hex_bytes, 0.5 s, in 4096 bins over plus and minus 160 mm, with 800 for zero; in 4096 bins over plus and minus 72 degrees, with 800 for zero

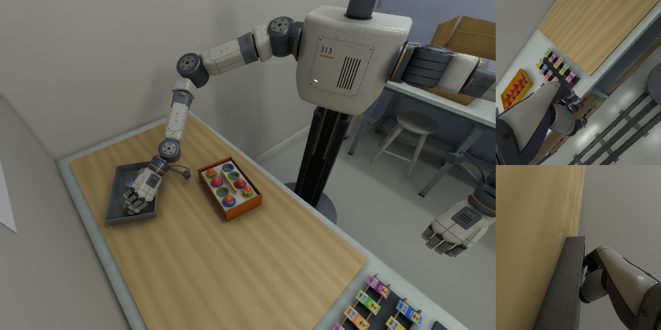R -375 655 444, -76 59 -26, 20 -17 -96, 16, tips 15 25 124, 16 69 125, 6 44 71, -10 40 63, -21 39 57. L 491 549 294, 28 95 15, 83 -31 46, 18, tips 15 -30 124, 21 -63 126, 4 -63 125, -13 -64 122, -28 -66 109. Base. Camera 688, 1 71 70, 100 -2 0

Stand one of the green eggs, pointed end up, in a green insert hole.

66E8775C881888E845FCD7FC80E7FE7F97EF8018018017C98038037D27F780C7D6800800800800800800CFB800800800800800800800800800800800800800800800800800800
